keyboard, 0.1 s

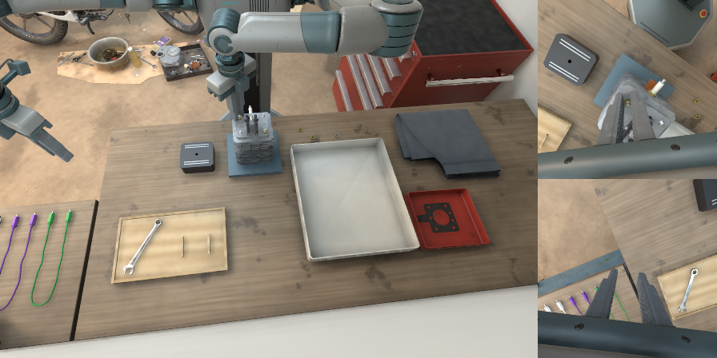R -513 586 355, 0 100 0, 91 0 -41, 33. L -81 630 522, 0 100 -1, 67 0 74, 12. Base. Camera 813, 2 90 44, 100 -2 0

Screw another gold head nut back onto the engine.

L> d1 e6 x12
